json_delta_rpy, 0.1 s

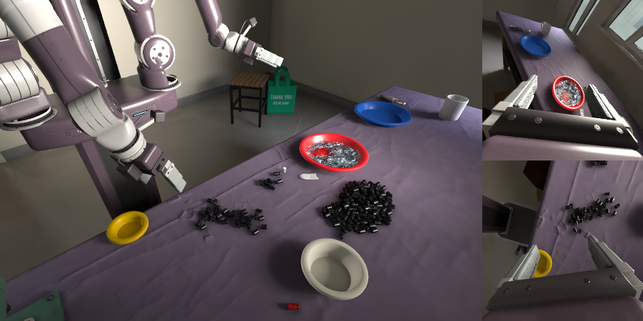R 420 6 920, -7 35 -93, 89 45 10, 94. L 240 557 1049, 67 63 -38, 74 -60 31, 94. Camera 884 -120 1313, -62 49 -61, 63 78 -2

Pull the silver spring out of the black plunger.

{"right": {"position": {"x": 0.8, "y": 0.0, "z": -9.0}}, "left": {"position": {"x": -0.2, "y": 0.0, "z": -8.6}}}
